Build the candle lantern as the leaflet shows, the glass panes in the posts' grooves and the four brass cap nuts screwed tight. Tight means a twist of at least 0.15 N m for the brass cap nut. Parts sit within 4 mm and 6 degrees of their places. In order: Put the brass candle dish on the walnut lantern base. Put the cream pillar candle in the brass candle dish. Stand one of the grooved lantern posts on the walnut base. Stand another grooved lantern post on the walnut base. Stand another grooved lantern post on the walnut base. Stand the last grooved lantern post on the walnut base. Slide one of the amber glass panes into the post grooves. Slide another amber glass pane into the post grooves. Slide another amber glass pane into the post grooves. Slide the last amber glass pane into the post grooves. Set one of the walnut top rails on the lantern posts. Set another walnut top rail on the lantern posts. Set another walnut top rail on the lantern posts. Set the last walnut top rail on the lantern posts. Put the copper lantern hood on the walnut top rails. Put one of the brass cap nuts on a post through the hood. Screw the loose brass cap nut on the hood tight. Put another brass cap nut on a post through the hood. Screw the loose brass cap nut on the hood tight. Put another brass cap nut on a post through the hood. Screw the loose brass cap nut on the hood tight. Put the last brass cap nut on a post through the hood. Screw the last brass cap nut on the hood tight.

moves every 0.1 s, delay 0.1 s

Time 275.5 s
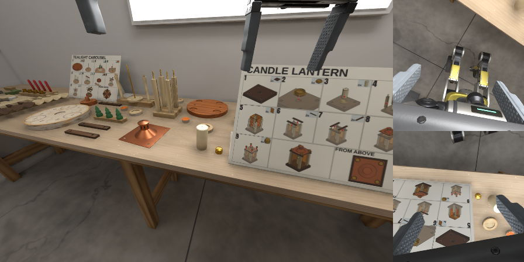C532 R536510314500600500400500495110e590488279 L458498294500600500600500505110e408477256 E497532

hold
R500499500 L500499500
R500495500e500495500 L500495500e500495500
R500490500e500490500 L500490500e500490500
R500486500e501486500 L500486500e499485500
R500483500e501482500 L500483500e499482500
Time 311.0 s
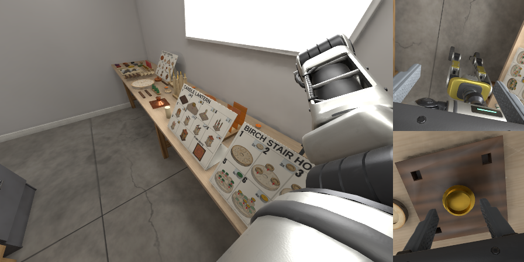C540 R622619340500600500557500418064e567515332 L430496263500600500582500557110e408475204 E465540

R500449500
R499449500
R498450500
R494450502
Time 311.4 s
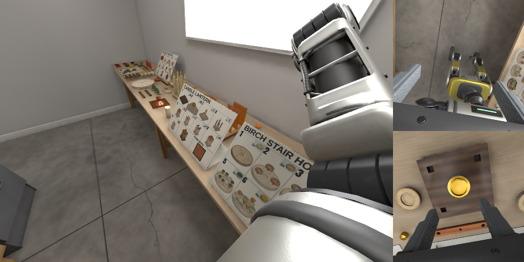C540 R622596340500600500558500418064e559504331 L430495263500600500582500557110e408475204 E465540

R489451503
R481454506
R474459508
R466466510
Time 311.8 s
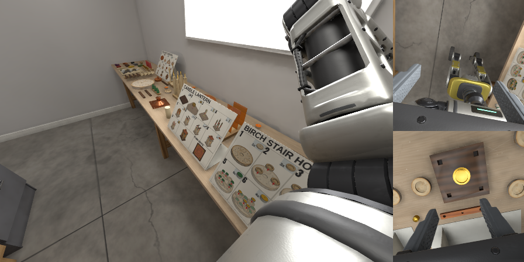C540 R616576342500600500557500418064e547496328 L430495263500600500582500557110e408475204 E465540

R460473513
R456481514
R453488514
R452494515
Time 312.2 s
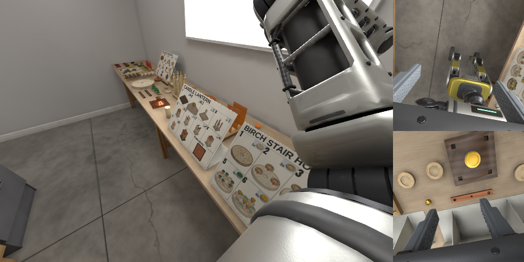C540 R598565347500600500557500418064e529493324 L430495263500600500582500557110e408475204 E465540

R451498515
R451500515
R452500515
R456500514
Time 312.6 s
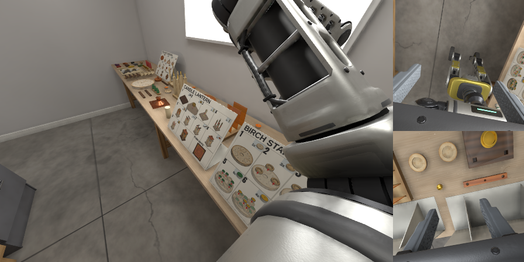C540 R577564353500600500557500418064e513495319 L430495263500600500582500557110e408475204 E465540

R462500512
R476500507
hold
hold
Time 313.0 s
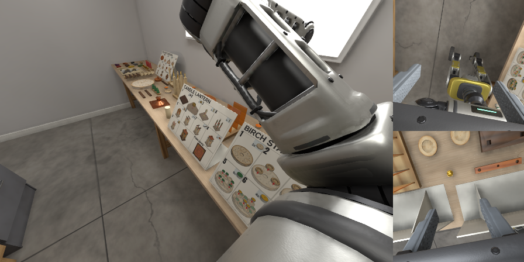C540 R564564357500600500557500418064e506497316 L430496263500600500582500557110e408475204 E465540

hold
hold
hold
B502500500
B508500500
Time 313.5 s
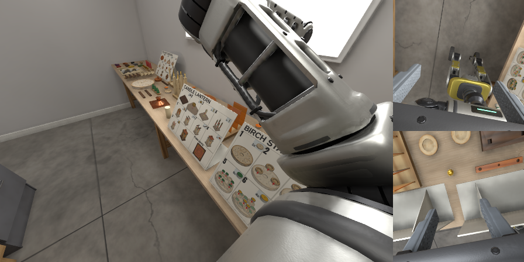C540 R564564357500600500557500418064e506497316 L430495263500600500582500557110e408475204 E465540

B518500500
R499501502 B528500500
B538500501
B546500501
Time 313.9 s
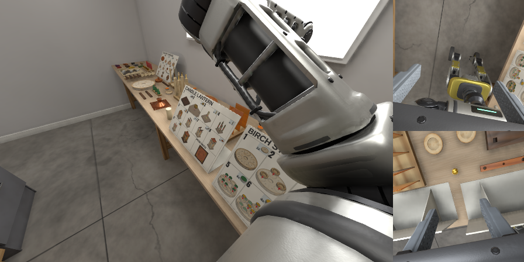C540 R564564358500600500558500418064e504497319 L430495263500600500582500557110e406475206 E465540

B554500501
B559500500
B564500501
B567500501
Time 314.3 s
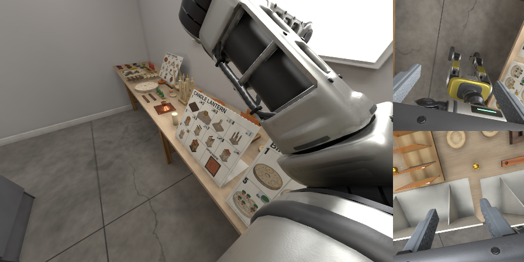C540 R564564358500600500558500418064e504497319 L430495263500600500582500557110e406475206 E465540

B568500501
B568500501
B566500501
B563500501
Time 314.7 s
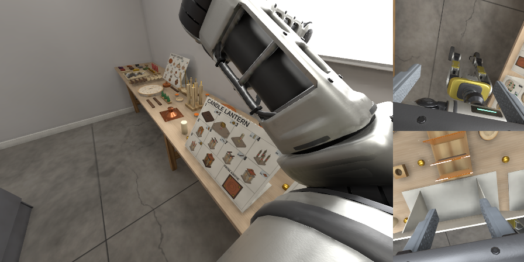C540 R564564358500600500557500418064e504497319 L430495263500600500582500557110e406475206 E465540

B558500500
B553500500
B546500501
B537500501
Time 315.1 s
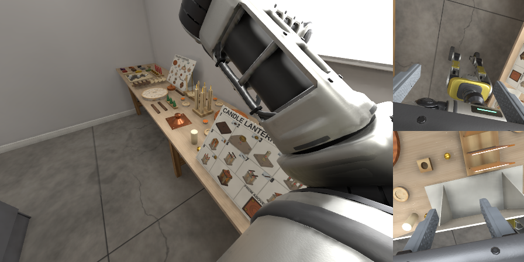C540 R564564358500600500557500418064e505497318 L430496263500600500582500557110e407475205 E465540

B528500500
B518500500
B508500500
hold
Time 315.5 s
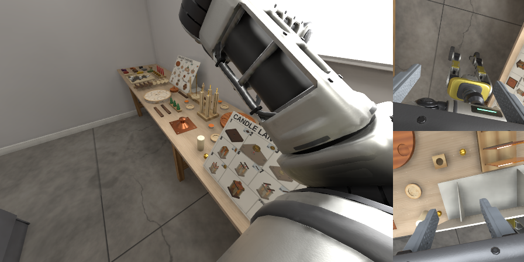C540 R564564357500600500557500418064e506497316 L430496263500600499582500557110e408475203 E465540

hold
hold
hold
R486500505500500500496
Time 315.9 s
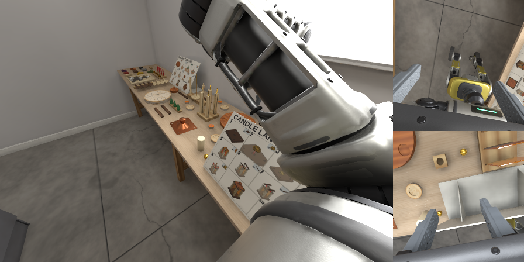C540 R564564358500600500558500418064e506497316 L430495263500600500582500557110e408475204 E465540

R472500509
R459500512
R452500515
R448501516
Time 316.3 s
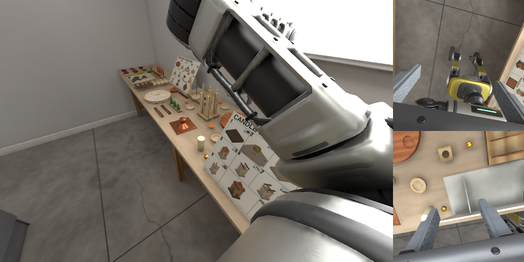C540 R551564362500600500558500418060e498500312 L430495263500600500582500557110e408475204 E465540

R448502516
R449505516
R450510516
R452519515
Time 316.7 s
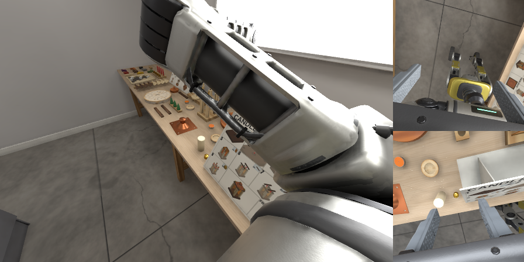C540 R528566369500600500557500418060e490506307 L430495263500600500582500557110e408475204 E465540

R456526514e491516498
R464535512e493518501
R472543509500501500500e494522503
R480549506
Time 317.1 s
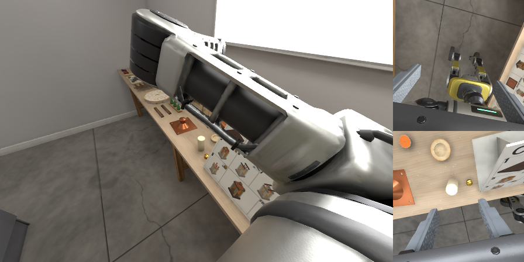C540 R511579374500600500557499418060e487515307 L430496263500600500582500557110e408475204 E465540

R487552504
R494552502
R499550501
R500541500
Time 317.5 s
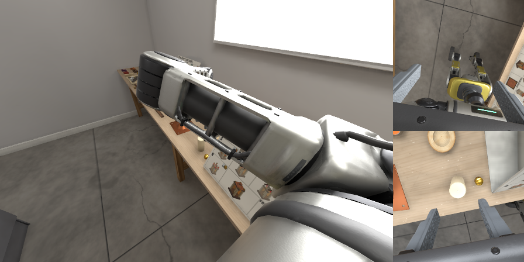C540 R506601376500600499557499418060e486527310 L430496263500600500582500557110e408475203 E465540

R500530500
R500515500
R500505500
hold
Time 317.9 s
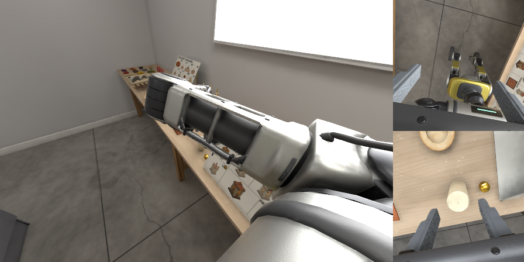C540 R506612376500600499557499418060e486531311 L430496263500600500582500557110e408475203 E465540

hold
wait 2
R500512500
R501524500
R501532500
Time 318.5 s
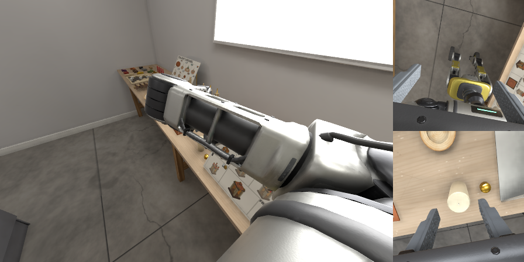C540 R506615376500600499557499418060e487534312 L430496263500600500582500557110e408475204 E465540

R500530501501501501500
R500523500
R500514500
R500507500
